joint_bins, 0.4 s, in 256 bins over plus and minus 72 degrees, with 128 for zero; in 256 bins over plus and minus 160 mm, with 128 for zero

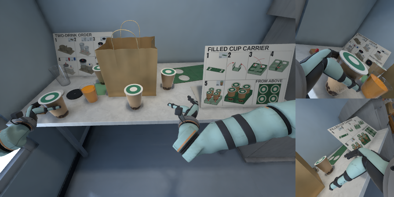R joints 110 50 -105 121 52 -122 -114, 625 -97 115, 87 44 -23, 45 -89 0, 81, tips 13 -11 103, 18 86 105, 4 89 105. L joints 102 100 -125 103 -33 -52 -107, 625 481 83, 85 -50 -18, -50 -86 -1, 81, tips 12 10 103, 17 -89 104, 3 -89 105. Torso joints 104. Base. Head 4 22. Camera 262 8 446, 75 6 -66, 7 -100 -2

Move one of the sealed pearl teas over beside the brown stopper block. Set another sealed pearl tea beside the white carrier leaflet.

126 108 133 119 133 120 131 255 128 128 128 128 128 128 128 128 128 127 134 127 131 122 129 130 255 128 128 128 128 128 128 128 128 128 129 128 128 128 128 128
